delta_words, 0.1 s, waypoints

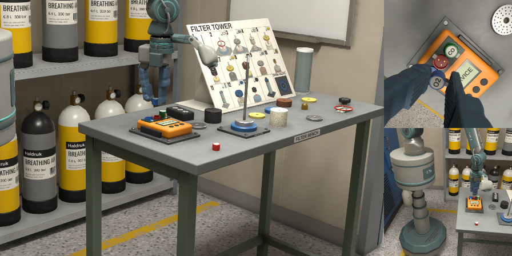R -72 415 1715, 0 100 0, 94 0 -35, 23. Base. Camera 511, 1 28 96, 100 -4 0

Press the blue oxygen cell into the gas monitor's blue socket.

R left 18 down 18 near 12 tipnear 1 cw 17 close 9 B501501500
